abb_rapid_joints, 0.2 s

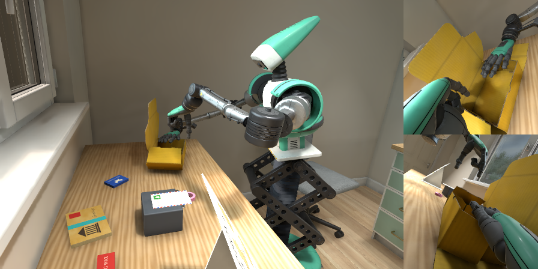R joints 56 44 -60 75 140 -57 -83, 535 -94 10, -4 62 -78, 24 77 59, 29, tips 56 104 75, 27 141 100, 4 153 102, -17 145 98, -40 122 86. L joints 94 59 -76 121 77 -62 25, 491 101 176, 2 -5 -100, -77 63 -5, 57, tips 15 2 124, 15 -96 125, 6 -43 75, -10 -40 66, -21 -39 60. Torso joints 195. Base. Camera 413 1108 495, -1 -95 -31, -100 0 5
T_ROB_R: MoveAbsJ [55.5,44.4,-59.9,74.7,140.4,-56.5,-83.2], vmax, fine, tool0;
T_ROB_R: g_MoveTo 28.5;
T_ROB_R: Set_thumb [56.5,103.6,74.5];
T_ROB_R: Set_index [26.7,141.2,100.0];
T_ROB_R: Set_middle [4.3,153.1,101.5];
T_ROB_R: Set_ring [-17.3,145.1,97.5];
T_ROB_R: Set_little [-40.1,122.0,85.8];
T_ROB_L: MoveAbsJ [94.0,59.4,-76.4,121.0,76.6,-61.6,25.1], vmax, fine, tool0;
T_ROB_L: g_MoveTo 57.0;
T_ROB_L: Set_thumb [15.0,2.2,124.1];
T_ROB_L: Set_index [15.0,-96.1,125.1];
T_ROB_L: Set_middle [6.3,-43.4,74.5];
T_ROB_L: Set_ring [-9.7,-39.8,65.8];
T_ROB_L: Set_little [-21.2,-39.1,59.6];
Set_torso [195.4];
Set_base [0.0,0.0,0.0];

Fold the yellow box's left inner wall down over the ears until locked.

T_ROB_R: MoveAbsJ [55.3,43.2,-60.6,72.4,140.5,-57.5,-82.6], vmax, fine, tool0;
T_ROB_R: g_MoveTo 29.4;
T_ROB_R: Set_thumb [56.7,103.5,75.2];
T_ROB_R: Set_index [26.4,144.2,95.7];
T_ROB_R: Set_middle [4.4,153.1,101.5];
T_ROB_R: Set_ring [-18.1,145.1,96.8];
T_ROB_R: Set_little [-41.5,118.6,89.7];
T_ROB_L: MoveAbsJ [91.9,62.1,-74.9,115.7,87.8,-56.9,5.6], vmax, fine, tool0;
T_ROB_L: g_MoveTo 57.2;
T_ROB_L: Set_thumb [15.2,2.1,124.0];
T_ROB_L: Set_index [14.9,-95.7,125.0];
T_ROB_L: Set_middle [6.3,-43.4,74.1];
T_ROB_L: Set_ring [-9.7,-39.7,65.8];
T_ROB_L: Set_little [-20.9,-39.1,59.0];
Set_torso [194.5];
